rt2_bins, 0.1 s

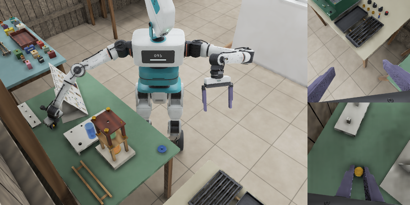R 322 -762 742, -23 -37 -90, -85 53 0, 23. L 490 331 1130, 49 9 -87, 17 -98 0, 128. Base. Camera 1415 47 2112, -70 -5 -72, -4 100 -3

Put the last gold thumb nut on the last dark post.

0 128 128 129 128 128 128 255 128 128 128 128 128 128 0 128 128 128
